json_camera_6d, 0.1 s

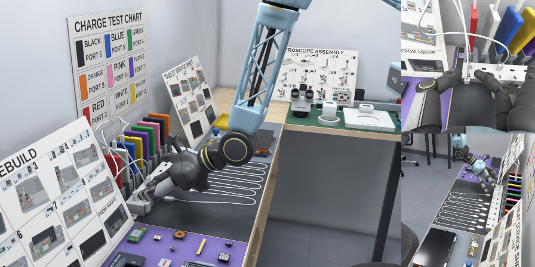R -132 144 1004, -80 43 42, 28 -35 89, 26, tips 0 -26 176, 30 125 157, 0 24 178, -30 125 157. Base. Camera 574, 1 -93 -36
{"arm": {"position": [-0.132, 0.144, 1.004], "rotation": [-0.530, -0.833, -0.159, 0.281, -0.350, 0.894], "gripper": 0.026, "thumb": [0.000, -0.026, 0.176], "index": [0.030, 0.125, 0.157], "middle": [0.000, 0.024, 0.178], "ring": [-0.030, 0.125, 0.157]}, "base": [0.000, 0.000, 0.000]}

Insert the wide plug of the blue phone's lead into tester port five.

{"arm": {"position": [-0.131, 0.144, 1.004], "rotation": [-0.530, -0.833, -0.159, 0.280, -0.350, 0.894], "gripper": 0.016, "thumb": [0.000, -0.016, 0.176], "index": [0.030, 0.125, 0.157], "middle": [0.000, 0.016, 0.178], "ring": [-0.030, 0.125, 0.156]}, "base": [0.000, 0.000, 0.000]}
